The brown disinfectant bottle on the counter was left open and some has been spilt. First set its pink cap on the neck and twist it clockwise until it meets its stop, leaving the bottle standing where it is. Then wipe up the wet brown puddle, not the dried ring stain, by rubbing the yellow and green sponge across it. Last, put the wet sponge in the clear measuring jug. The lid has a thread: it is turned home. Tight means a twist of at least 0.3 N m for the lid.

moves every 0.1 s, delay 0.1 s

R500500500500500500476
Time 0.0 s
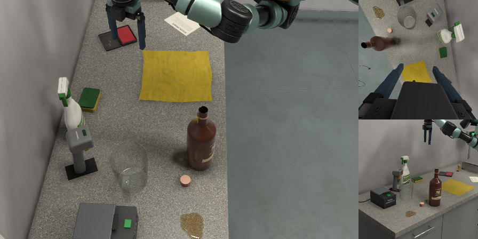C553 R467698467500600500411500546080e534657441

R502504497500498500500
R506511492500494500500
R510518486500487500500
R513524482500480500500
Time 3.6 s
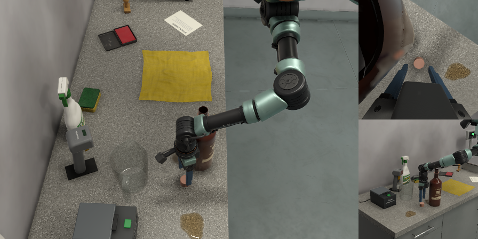C553 R508792410500600500534500406056e575694418

R501524499
R501517500
R500509500
hold
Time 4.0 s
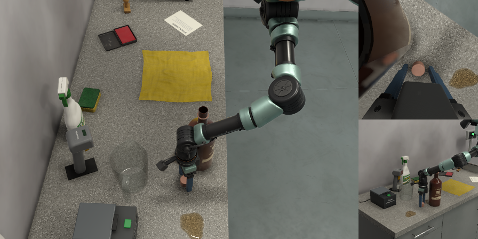C553 R509801410500600500534500406056e574700419

hold
hold
R500500500500500500460
R500500500500500500460
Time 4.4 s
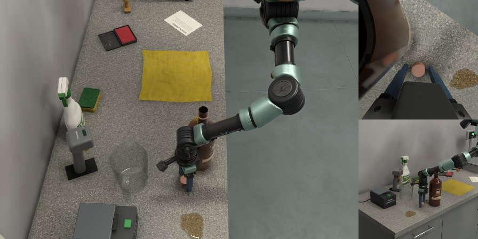C553 R509802410500600500534500406056e573701419

R500500500500500500460
R500500500500500500462
hold
hold
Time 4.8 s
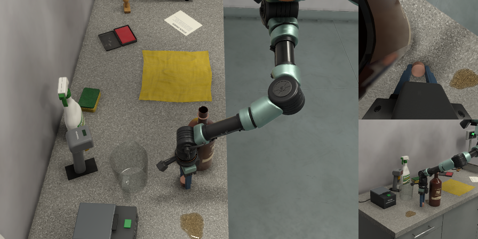C553 R509802410500600500534500406034e573701419

hold
hold
R502491499
R503481497500499500500
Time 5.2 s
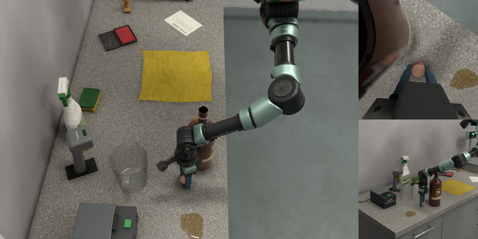C553 R509801410500600500534500406034e573701419

R505472496500495500500
R506465495501490500500
R507458495501479500500
R507453495500468500500
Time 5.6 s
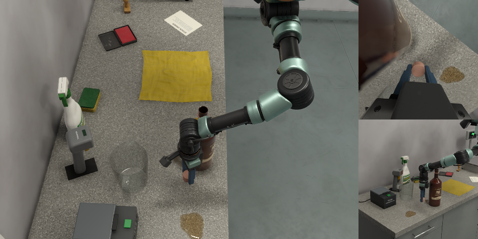C553 R511788408500600500545500411034e578693418

R507451496500461500500
R506450496501458500500
R506450497501456500500
R505450498500456499500
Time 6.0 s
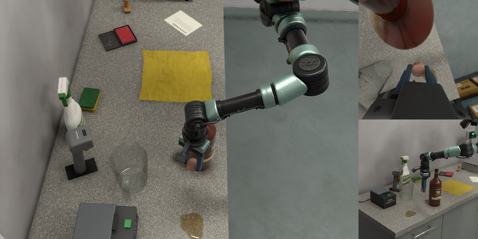C553 R514766406499600500587501451034e584681419

R503450501500456499500
R502450503500456500500
R500451508501456500500e506482506
R498452513501456500500e505493503
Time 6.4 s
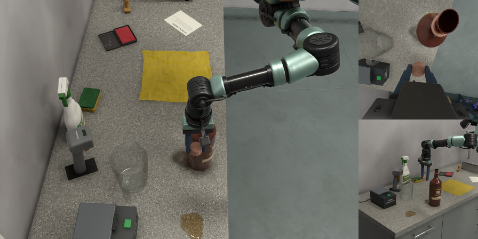C553 R515744407500600499599500516034e587666422

R498456519500456500500e505497502
R500460526500458499500e504497502
R502467534501466500500e504495503
R504475538501475500500e505488506
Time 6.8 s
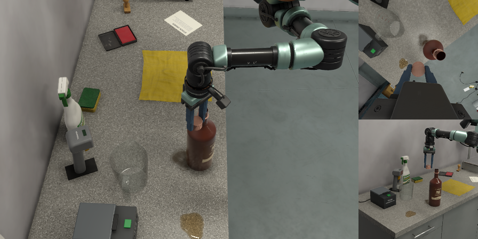C553 R515726415500600499575501567034e590664424

R505483536501485500500e504490505
R504488531501493500500e501502499
R502494522e499506497
R501499515e499502499
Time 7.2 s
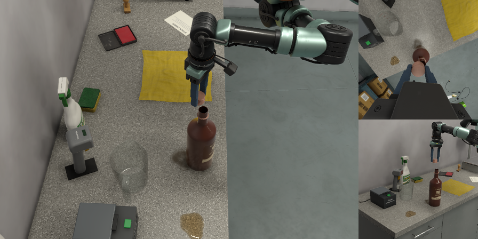C553 R517717431499600500555501583034e592661425

R501500508e499500500
hold
hold
hold
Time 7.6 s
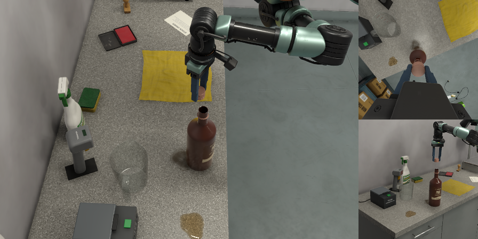C553 R517717434500600500555500583034e592661425

hold
hold
hold
R505506497
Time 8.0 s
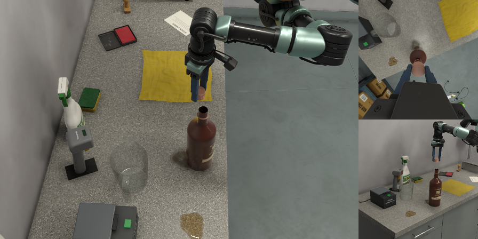C553 R517717434500600500555500583034e592661425

R509513495
R509519495
R507522496
R504519498
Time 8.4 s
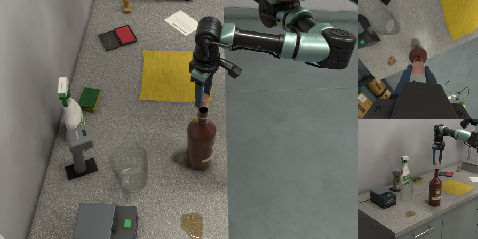C553 R520724432500600501555500583034e595664425

R501514499
R500507500
hold
R500500500
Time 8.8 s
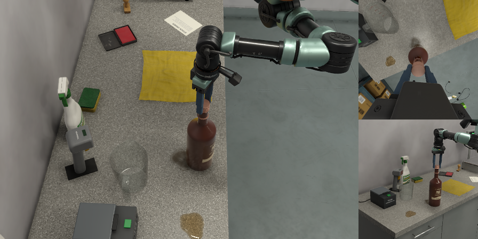C553 R521729432500600500555500583034e596667424

hold
hold
R500502500
R500505500
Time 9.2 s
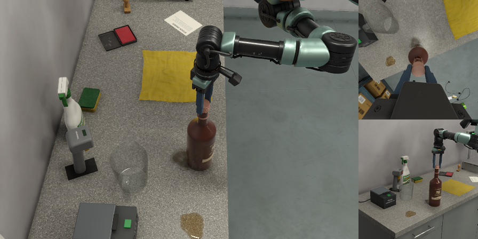C553 R521729432500600500555500583034e596667424

R500506500
R500506500
R500506500
R500505500
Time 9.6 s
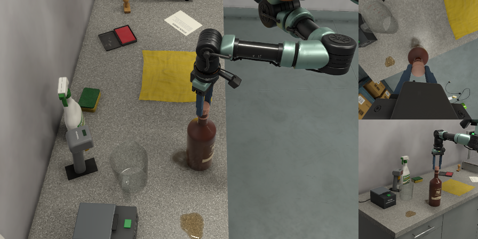C553 R521731432500600500555500583034e596668424

R500505500
R500506500
R500506500
R500505499
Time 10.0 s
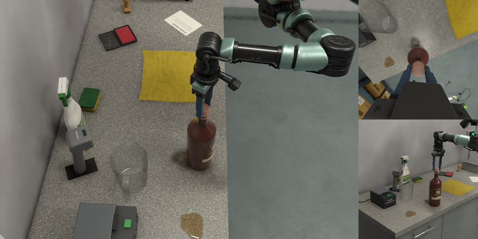C553 R521734432500600500555500583034e596669423

R500505500
R500506500
R500500500
R500500500500500500500
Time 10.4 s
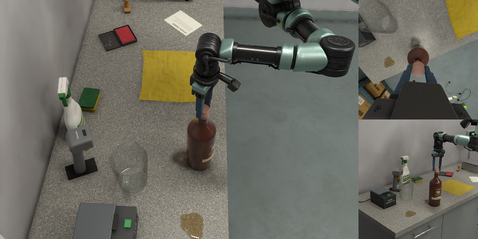C553 R521734432500600500555500583034e596669423

hold
hold
hold
hold
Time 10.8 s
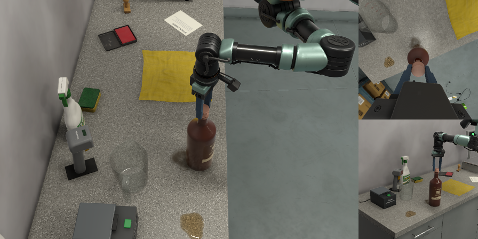C553 R521734432500600500555500583034e596669423

R500502499500503500500
R500504499500509500500
R500507499500517500500
R500510499500525500500
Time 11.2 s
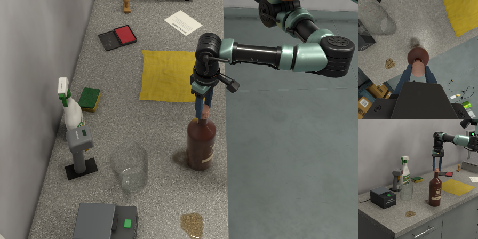C553 R521734432500600500560500580034e596669423

R500513499500534500500
R500515499500541500500
R500516499500545500500
R500517499500546500500
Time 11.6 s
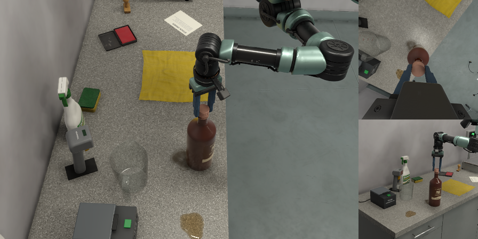C553 R521735432500600500590500543034e595672422

R500517499500547500500
R500517499500547500500
R500518499500547500500
R500517499500547500500
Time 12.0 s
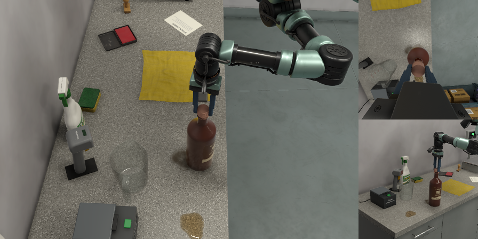C553 R521735432500600500597500476034e595675422

R500517499500546500500
R500518499500546500500
R500518499500547500500
R500517499500547500500
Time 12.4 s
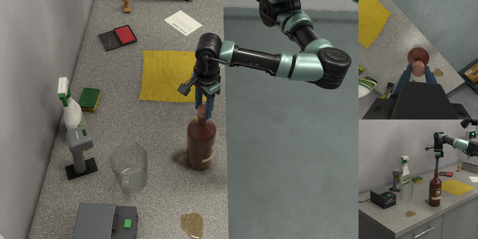C553 R521735432500600500552500415034e595678421

R500517500500547500500
R500518500500547500500
R500518500501547500500
R500518500500546500500
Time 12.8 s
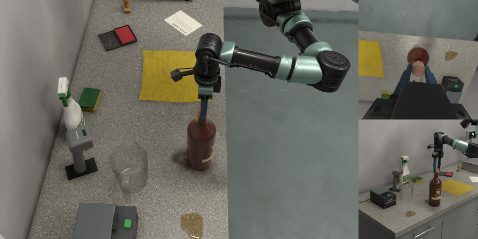C553 R521735432500600500485500401034e595680421

R500517500500546500500
R500518500501547499500
R500518500500547500500
R500518500500547500500
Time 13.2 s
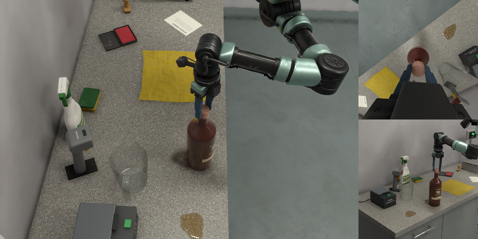C553 R521735432500600500426500433034e594682420

R500518500500547499500
R500518500500547500500
R500517500500547500500
R500518500500547499500
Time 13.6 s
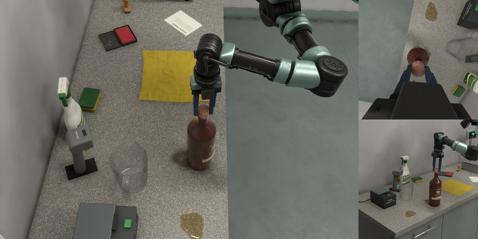C553 R521735432499600500400499496034e594684420

R500518500500544499500
R500518500500538500500
R500518500500530500500
R500518500500521499500
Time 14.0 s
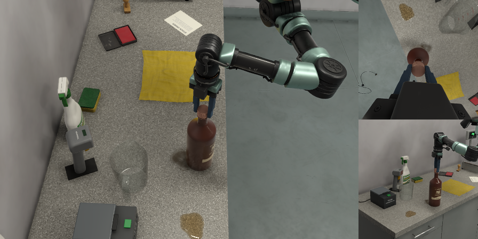C553 R521735432499600500415500552034e594685420

R500518500500513500500
hold
hold
R501519499500503499500
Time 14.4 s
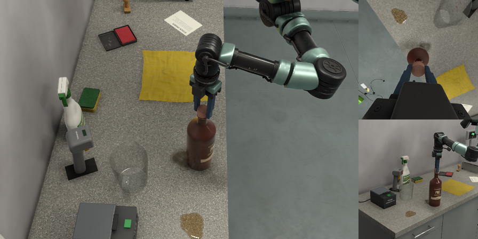C553 R521735432499600500423500564034e594686420

R501521499500504499500
R501521499500505499500
R501522499500507499500
R501522499501508499500
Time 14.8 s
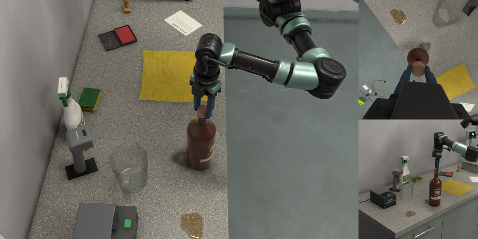C553 R521735432499600500426500567034e594686420

R501522499501507499500
hold
hold
R500511499500502499516e502496501
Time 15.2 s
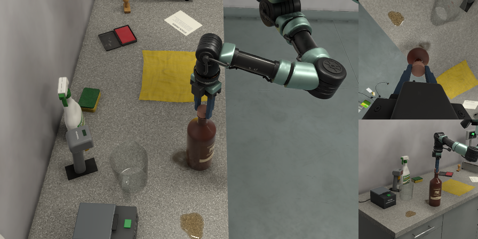C553 R521735432499600500430500571034e594686420

R500501499e502484502
R500499499e504490501
Re502496500
R501499500500501500500
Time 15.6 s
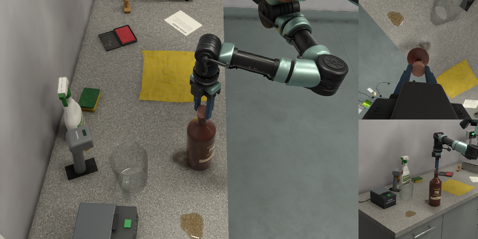C553 R521735432500600500431500572038e595682421

hold
hold
hold
hold
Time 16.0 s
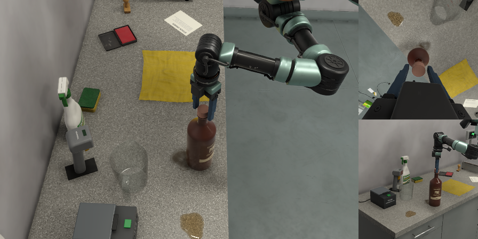C553 R521735432500600500431500573050e595682421

hold
R500491500500500500530
R498480501500499500500
R492473504500498500500e490479501
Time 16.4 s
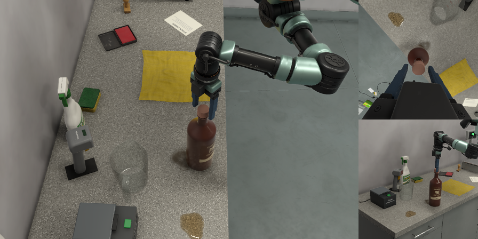C553 R521733432500600500431500573055e595681421

R483471509500497500500e482466503
R470482517500495500500e469472501
R459497524500493500500e456485499
R455510526500492500500
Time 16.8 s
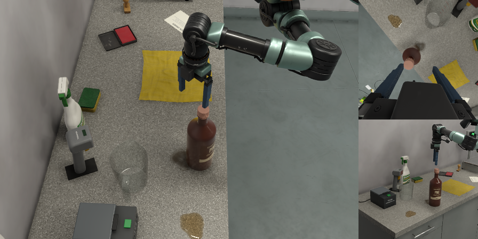C553 R511723437500600500427500568080e587670421

R456518526500492500500
R457523525500492502500
R458524525500492503500
R459525525501492504500
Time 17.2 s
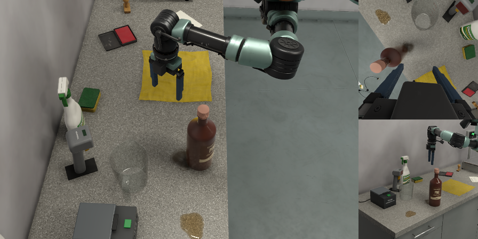C553 R492730449499600500419500559080e565669422

R459526526501492505500
R459526526500492505500
R459526527500492505500
R459526527501492505500
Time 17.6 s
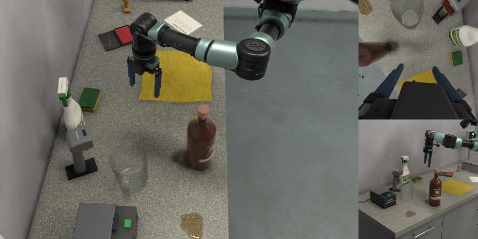C553 R474742460494600500413494548080e547674426

R460526527501492505500
R461526527501492506500
R461527527502492506500
R461527527502492505500
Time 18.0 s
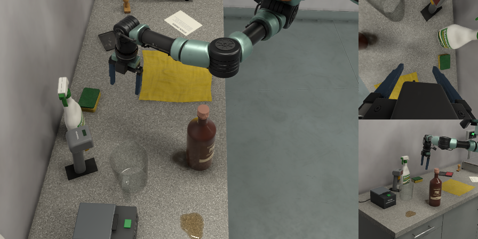C553 R456753472486599500408487537080e532681434

R461527528501492505500
R462528528501492506500
R462529527502492506500
R463530525502492505500
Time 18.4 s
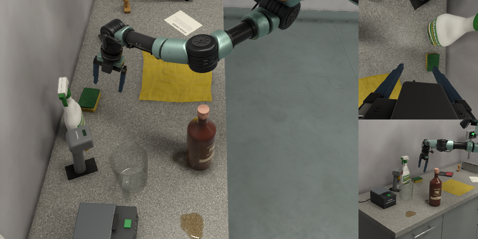C553 R440765485480598500405480525080e519689446

R464530524502493505500
R469529520501495504500
R475526515501497503500
R483521509501498503500
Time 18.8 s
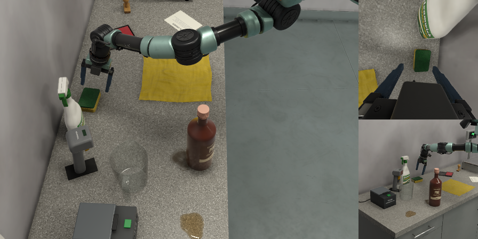C553 R425778495474597500405475516080e509698463

R489517504
R495510501
hold
hold
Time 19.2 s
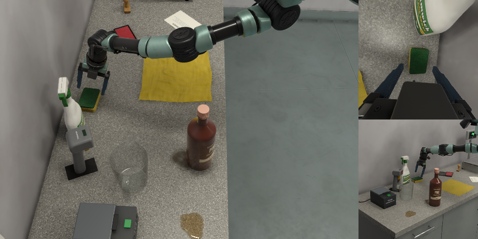C553 R421784497473596501405473514080e507703471

hold
hold
R497508501
R495518502500501500500
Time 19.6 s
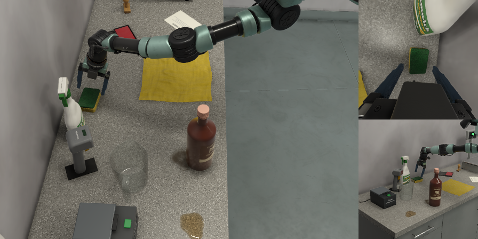C553 R421784497472596501405472514080e507703470

R493525503
R492528502
R493524501
R496517500
